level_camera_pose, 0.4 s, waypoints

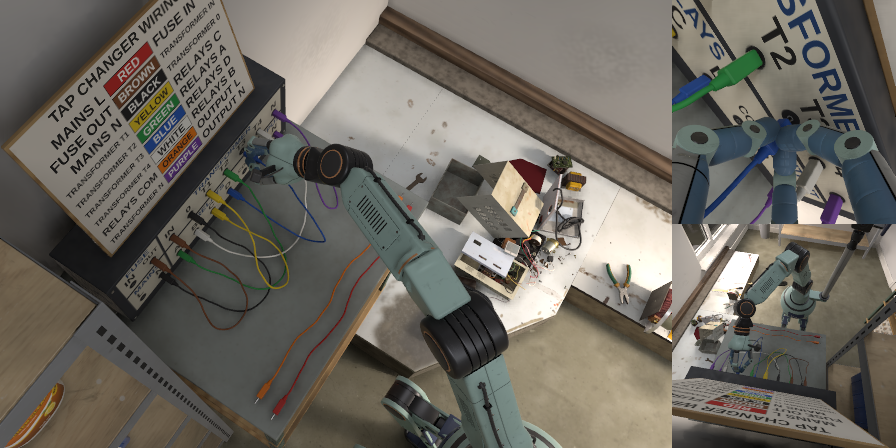R -90 1100 608, -69 60 41, 17 -41 90, 2, tips 0 -12 144, 2 1 140, -11 7 145. Base. Camera 1246, 7 92 39, 100 -7 0
R477775402431560541517459590002t500500500i500500500m500500500 B500500500

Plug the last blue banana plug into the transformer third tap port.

R475776404431560541517459590006t499519489i488492491m520482483
